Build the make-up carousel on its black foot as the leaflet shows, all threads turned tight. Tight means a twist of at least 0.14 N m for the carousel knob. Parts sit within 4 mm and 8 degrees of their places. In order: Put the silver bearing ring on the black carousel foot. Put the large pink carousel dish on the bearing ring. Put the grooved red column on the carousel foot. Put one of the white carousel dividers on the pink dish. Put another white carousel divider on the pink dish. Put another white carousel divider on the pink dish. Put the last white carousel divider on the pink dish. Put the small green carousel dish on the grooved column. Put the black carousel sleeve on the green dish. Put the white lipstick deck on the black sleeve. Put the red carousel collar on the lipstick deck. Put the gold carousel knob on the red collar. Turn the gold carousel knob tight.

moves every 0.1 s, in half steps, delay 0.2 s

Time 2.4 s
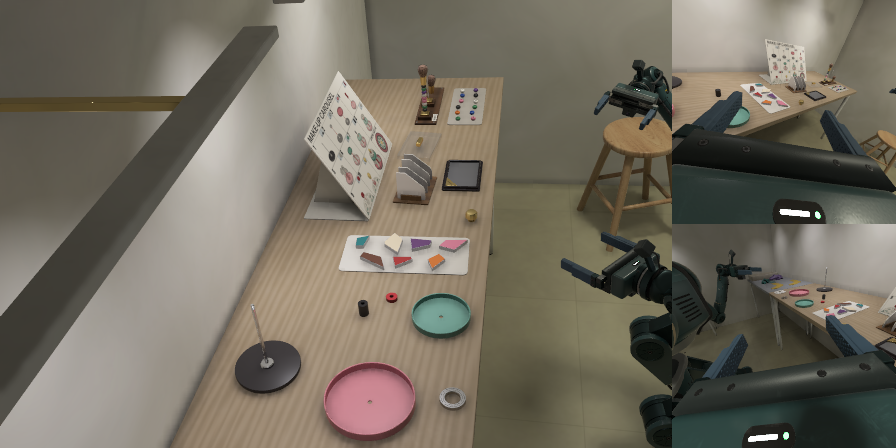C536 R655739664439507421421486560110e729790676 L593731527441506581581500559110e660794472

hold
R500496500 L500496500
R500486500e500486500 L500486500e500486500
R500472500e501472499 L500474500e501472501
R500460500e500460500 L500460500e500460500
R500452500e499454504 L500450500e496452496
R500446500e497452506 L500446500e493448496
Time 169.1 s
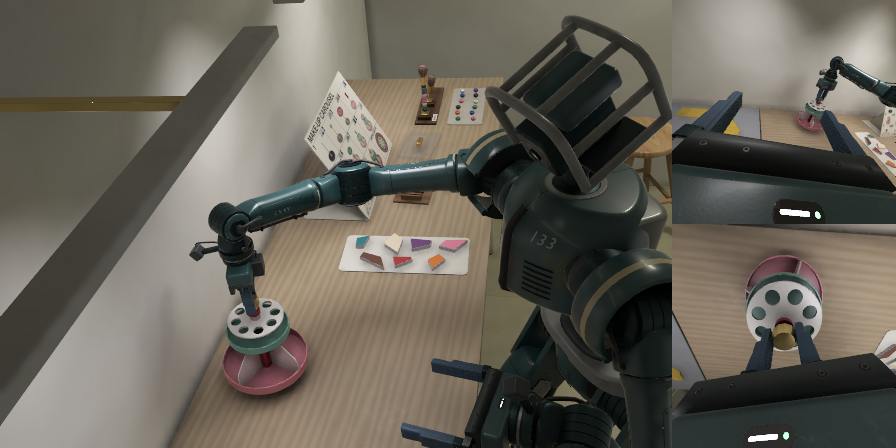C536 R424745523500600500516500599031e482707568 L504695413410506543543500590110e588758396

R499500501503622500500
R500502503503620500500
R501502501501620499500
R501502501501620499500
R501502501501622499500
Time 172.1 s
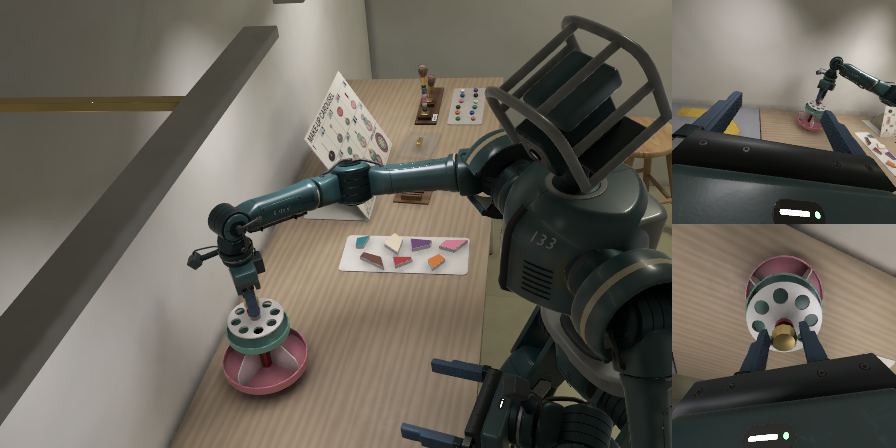C536 R424746523500600500446500584042e482705568 L503695413410506543543500590110e588758396

R501500499499376499500
R500500500499376501500
R501498501499378501500
R501500501500376500500
R500500500499376499500
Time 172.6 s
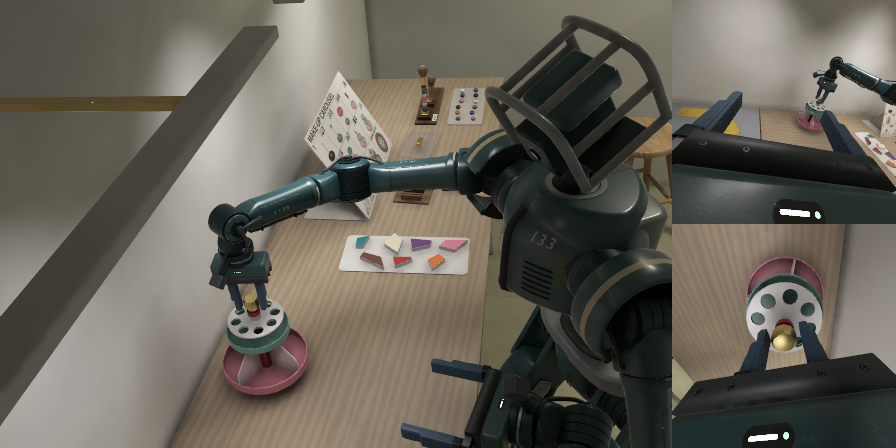C536 R424746523500600500401500489042e482703569 L503695413410506543543500590110e588758396

R500500500499376499500
R501500501497386500495
R501500501499426501500
R500500500500474500495
R500500500500496500495
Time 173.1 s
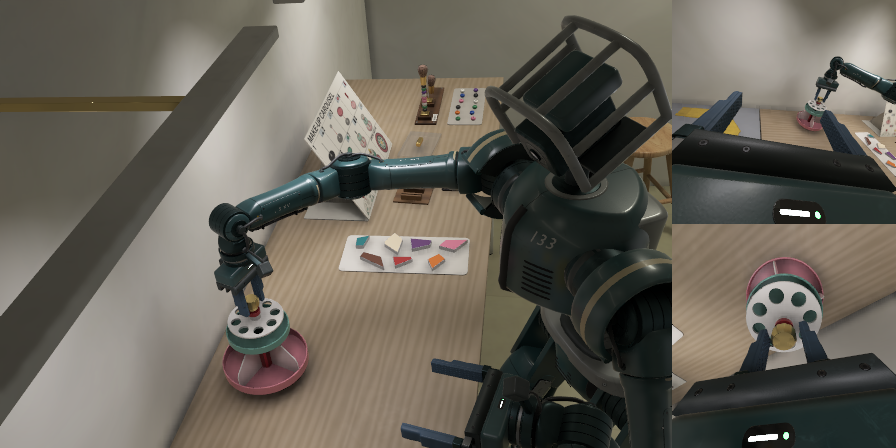C536 R424746523500600500464500407037e482702570 L503695413410506543543500590110e588758396

hold
R500500500500500500495
hold
hold
R500500500500508500500
R500500500500550500505
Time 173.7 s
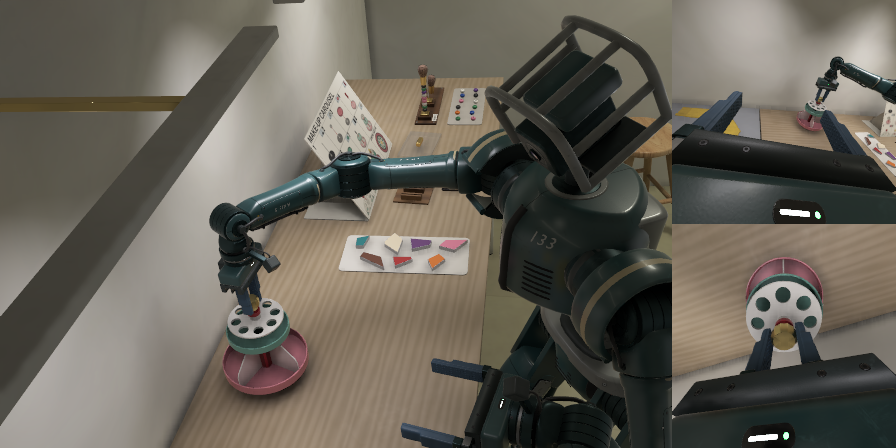C536 R424746523500600500466500406031e482702570 L503695413410506543543500590110e588758396

R500500497501596499500e501508496
R499500499501618499500
R499500499503622500500
R499500499503624500500
R499500499501624499500
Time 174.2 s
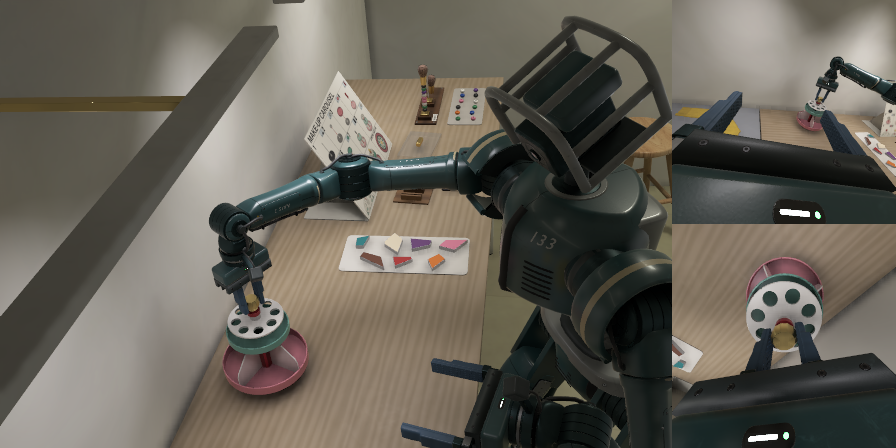C536 R424746523500600500409500458031e482703569 L504695413410506543543500590110e588758396

R499500499500622500500
R499500499503624500500
R497500500501624499500
R497500500500624500500e498514493
R497500500501624501500
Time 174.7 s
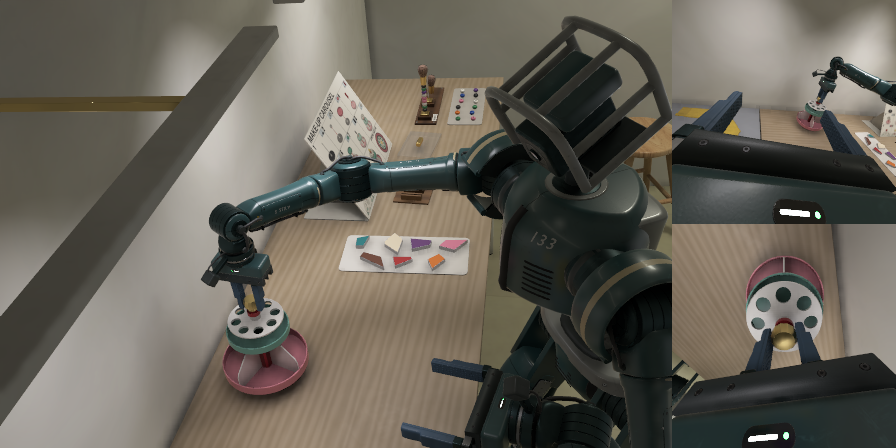C536 R424746523500600500416500554031e482704568 L503695413410506543543500590110e588758396

R497500500501624501500
R497500500501624501500
R499500501503624500500
R499500501503622500500
R499500501503622500500
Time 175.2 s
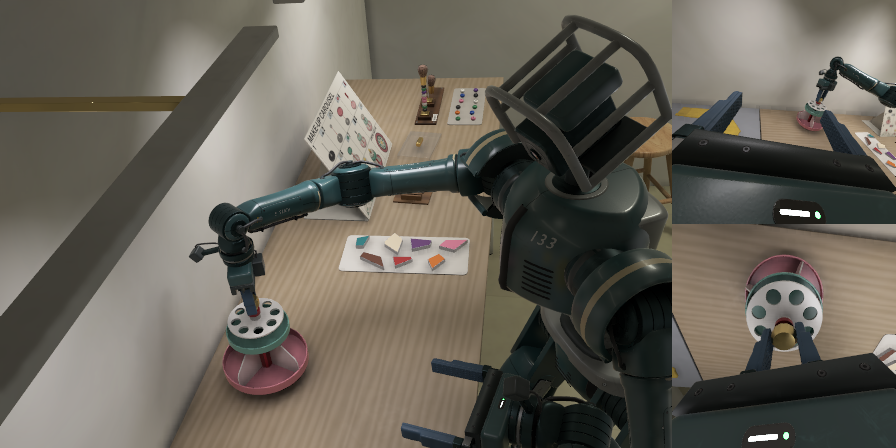C536 R424746523500600500512500599031e482707568 L504695413410506543543500590110e588758396

R499500501503624500500
R499500501503626500500
R500500503503622500500
R501500501503622500500
R501500501501622499500
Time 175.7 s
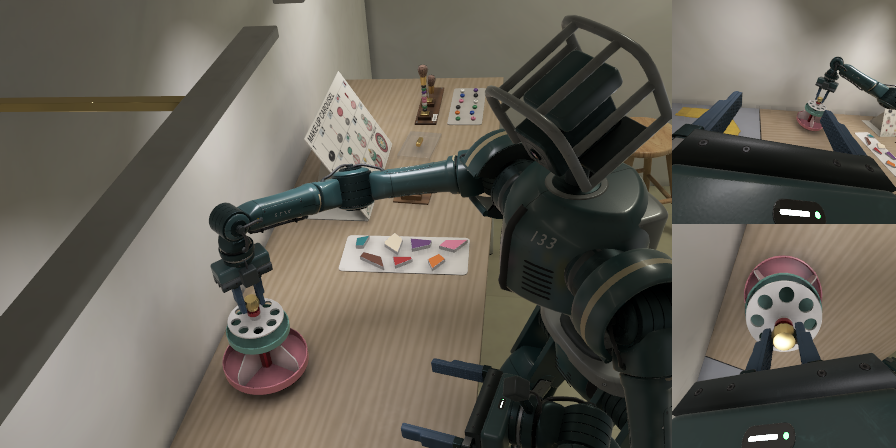C536 R424746523500600500595500532031e482709567 L504695413410506543543500590110e588758396

R501500501501614499500
R501500501501574499500
hold
hold
R500500500500500500500
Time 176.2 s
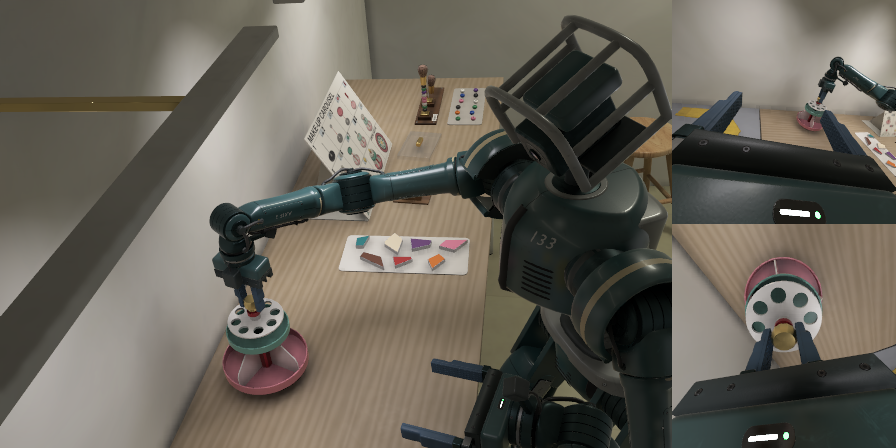C536 R424746523500600500585500447031e482711566 L503695413410506543543500590110e588758396

hold
R500500500500500500510
hold
hold
hold
R500500500500492500500
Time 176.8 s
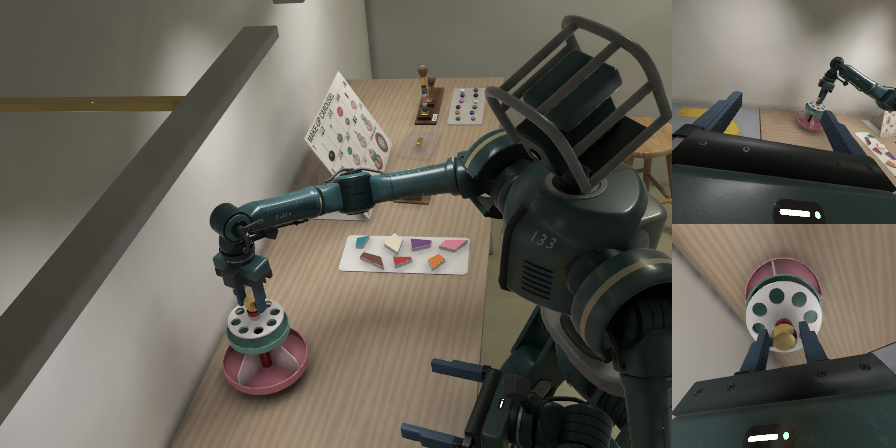C536 R424746523500600500585500447041e482711566 L503695413410506543543500590110e588758396

R499500501500452500500
R499500501499410499500
R499500501499386499500
R500500500499384501500
R499500499499382501500
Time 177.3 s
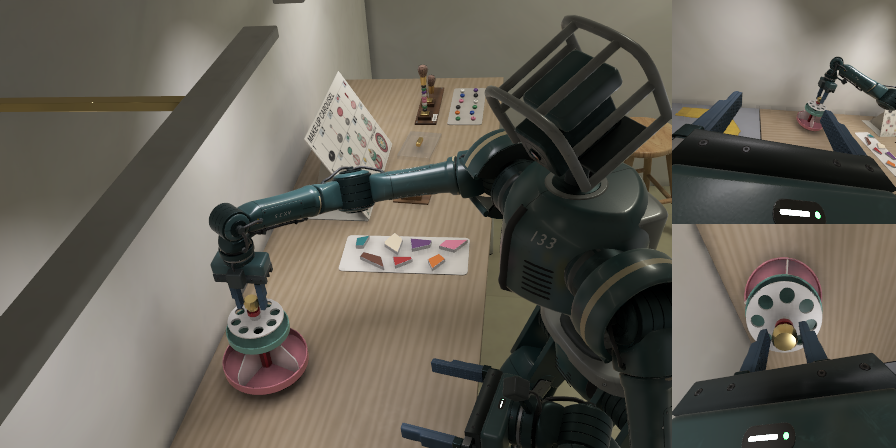C536 R424746523501600500600499499041e482709567 L503695413410506543543500590110e588758396

R499500499497380500500
R499500499499382499500
R499498499499382501500
R500498497499382501500
R500500500497382500500
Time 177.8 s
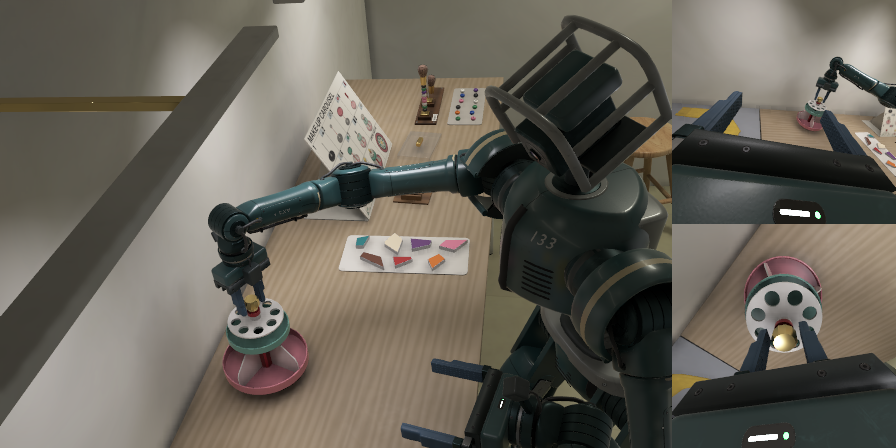C536 R424746523500600500549500587041e482707568 L503695413410506543543500590110e588758396

R500502500499382499500
R500500500499382501500
R500498497499382501500
R501498499499382501500
R501500499499380499500
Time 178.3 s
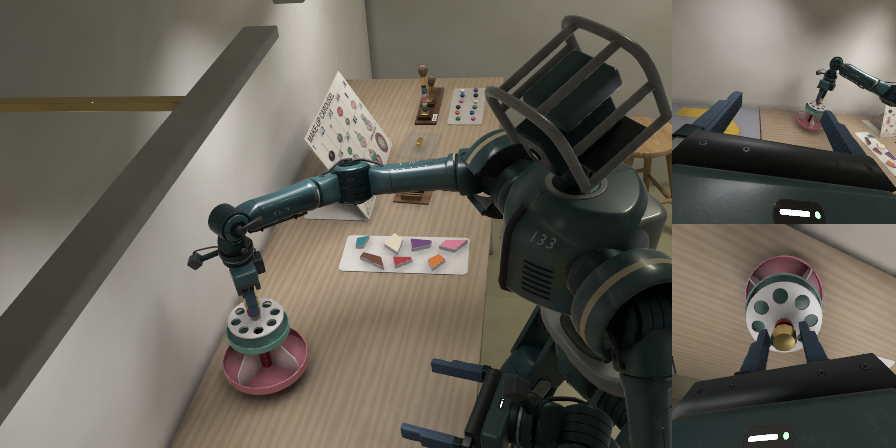C536 R424746523500600500438500579041e482705568 L503695413410506543543500590110e588758396

R500502500499382499500
R501500499499382501500
R501500499499382501500
R501500501499382501500e499502501
R501500501499382499500
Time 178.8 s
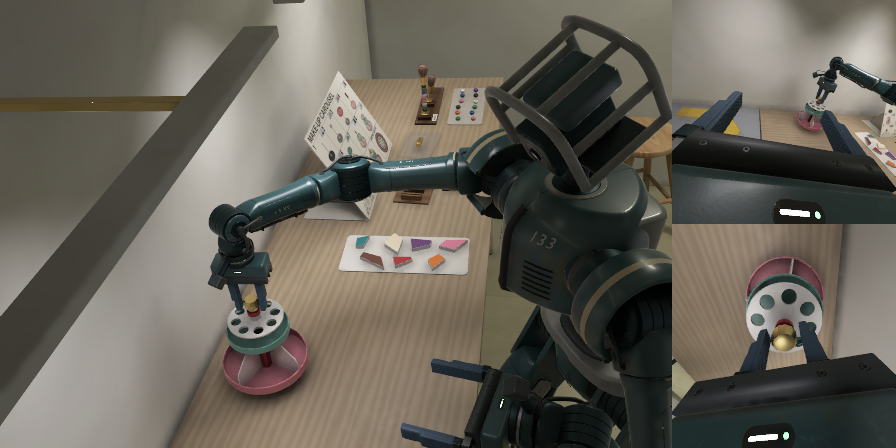C536 R424746523500600500401500484041e482703569 L503695413410506543543500590110e588758396

R501500501499382499500
R500498500500382500500
R501500501499382501500
R501500501497382500500
R500500503499382499500
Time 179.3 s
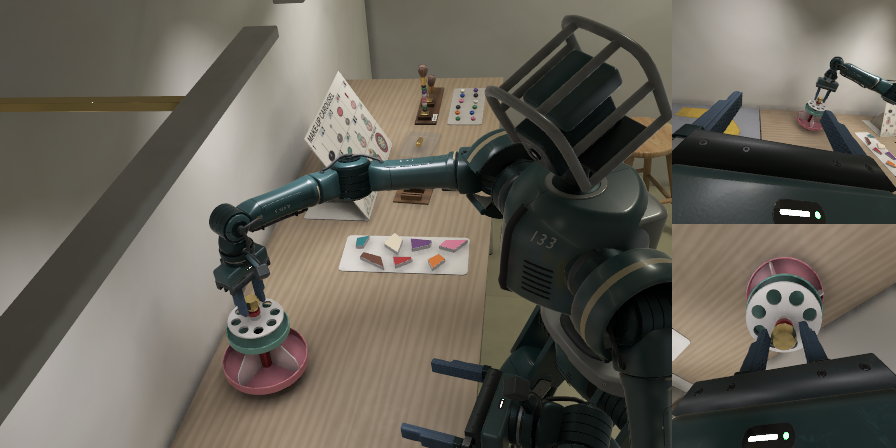C536 R425746523500600500468500405041e482703569 L503695413410506543543500590110e588758396

R499500501500390500495
R499500499500428500500
R500500500500472500495
hold
R500500500500502500495
